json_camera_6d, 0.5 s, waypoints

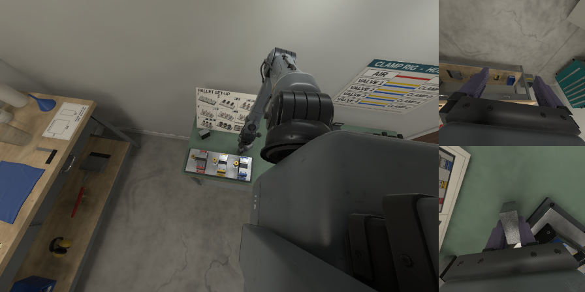R 163 14 1001, 0 36 93, 58 76 -30, 30. L -247 663 486, -39 47 79, -3 85 -52, 94. Base. Head -80 69. Camera 998, 0 -36 -93
{"right": {"position": [0.163, 0.014, 1.001], "rotation": [0.818, -0.538, 0.206, 0.576, 0.761, -0.298], "gripper": 0.030}, "left": {"position": [-0.247, 0.663, 0.486], "rotation": [0.920, 0.231, 0.317, -0.034, 0.851, -0.523], "gripper": 0.094}, "base": [0.000, 0.000, 0.000], "head": [-1.397, 1.200]}

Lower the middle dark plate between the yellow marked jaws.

{"right": {"position": [0.149, -0.010, 0.938], "rotation": [0.880, -0.448, 0.161, 0.476, 0.824, -0.308], "gripper": 0.000}, "left": {"position": [-0.247, 0.663, 0.486], "rotation": [0.920, 0.231, 0.317, -0.034, 0.851, -0.523], "gripper": 0.094}, "base": [0.000, 0.000, 0.000], "head": [-1.397, 1.200]}
